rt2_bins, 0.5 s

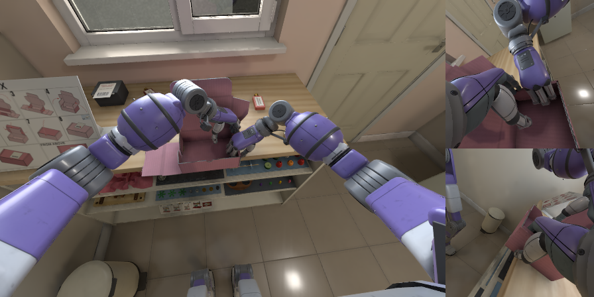R 435 -101 878, -2 16 -99, -14 98 16, 4, tips 15 41 123, 21 61 125, 5 60 123, -12 59 119. L 488 -56 945, -1 3 -100, -42 91 3, 67, tips 15 -6 125, 21 -89 125, 4 -86 124, -12 -89 121. Base. Head -6 54. Camera 111 -7 1392, 58 -6 -81, -10 -99 0

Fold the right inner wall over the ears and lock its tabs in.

0 128 128 127 128 128 128 255 128 128 128 128 128 128 128 127 128 128 128 128 127 130 122 128 128 128 71 128 128 128 128 128 128 129 126 128 128 128 128 128 128 128 128 128
